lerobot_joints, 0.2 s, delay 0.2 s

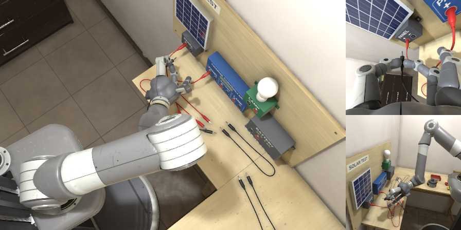R joints 25 55 28 135 117 68 -66, 563 223 169, 63 70 -33, 13 -51 -85, 3, tips 0 -16 159, 30 94 177, 0 10 161, -30 95 176. Torso joints 844. Base. Camera 272 -275 1388, 15 26 -95, 85 -52 0
{"j1.pos": 24.5, "j2.pos": 54.9, "j3.pos": 28.0, "j4.pos": 135.2, "j5.pos": 117.0, "j6.pos": 67.7, "j7.pos": -66.5, "grip.pos": 2, "thumb_x.pos": 0.0, "thumb_y.pos": -16.3, "thumb_z.pos": 159.3, "index_x.pos": 30.3, "index_y.pos": 94.3, "index_z.pos": 176.8, "middle_x.pos": 0.0, "middle_y.pos": 9.8, "middle_z.pos": 161.1, "ring_x.pos": -30.3, "ring_y.pos": 95.0, "ring_z.pos": 176.0, "t1.pos": 843.9, "forward.pos": 0.0, "left.pos": 0.0, "turn_left.pos": 0.0}

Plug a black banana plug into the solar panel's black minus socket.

{"j1.pos": 21.4, "j2.pos": 62.8, "j3.pos": 28.8, "j4.pos": 126.2, "j5.pos": 122.8, "j6.pos": 67.1, "j7.pos": -62.6, "grip.pos": 0, "thumb_x.pos": 0.0, "thumb_y.pos": 6.2, "thumb_z.pos": 143.6, "index_x.pos": 30.3, "index_y.pos": 94.4, "index_z.pos": 176.7, "middle_x.pos": 0.0, "middle_y.pos": -24.2, "middle_z.pos": 134.2, "ring_x.pos": -30.3, "ring_y.pos": 94.5, "ring_z.pos": 176.5, "t1.pos": 844.0, "forward.pos": 0.0, "left.pos": 0.0, "turn_left.pos": 0.0}
